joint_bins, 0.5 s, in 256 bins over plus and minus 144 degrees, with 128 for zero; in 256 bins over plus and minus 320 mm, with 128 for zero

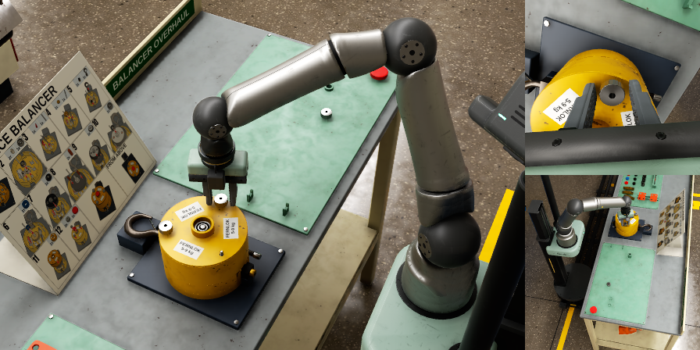R joints -136 -28 -109 107 -29 67 106, 484 91 1070, 0 0 -100, -93 -36 0, 37. Torso joints 524. Camera -28 951 2236, 29 -60 -74, -91 -42 -1

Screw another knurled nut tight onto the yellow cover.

132 118 140 128 117 134 84 85 128
